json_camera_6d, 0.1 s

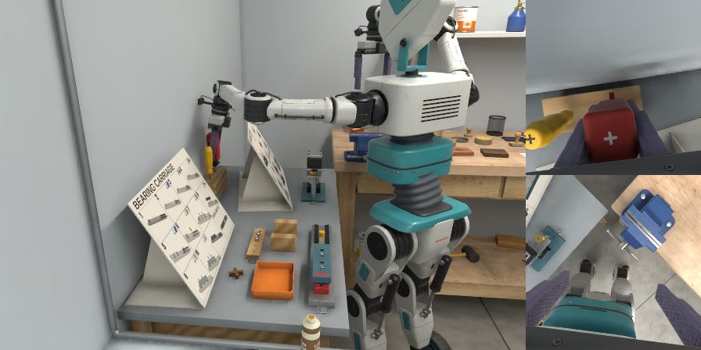R 425 -353 1626, 2 94 34, 89 -17 43, 128. L -194 -79 1626, -19 92 35, 13 -33 93, 42. Base. Camera 623, -2 -94 -34
{"right": {"position": [0.425, -0.353, 1.626], "rotation": [-0.462, -0.299, 0.835, 0.887, -0.172, 0.429], "gripper": 0.128}, "left": {"position": [-0.194, -0.079, 1.626], "rotation": [-0.973, -0.221, 0.060, 0.133, -0.333, 0.934], "gripper": 0.042}, "base": [0.000, 0.000, 0.000]}

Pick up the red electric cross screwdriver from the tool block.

{"right": {"position": [0.425, -0.353, 1.626], "rotation": [-0.462, -0.299, 0.835, 0.887, -0.171, 0.429], "gripper": 0.128}, "left": {"position": [-0.194, -0.085, 1.623], "rotation": [-0.974, -0.221, 0.058, 0.132, -0.336, 0.932], "gripper": 0.032}, "base": [0.000, 0.000, 0.000]}
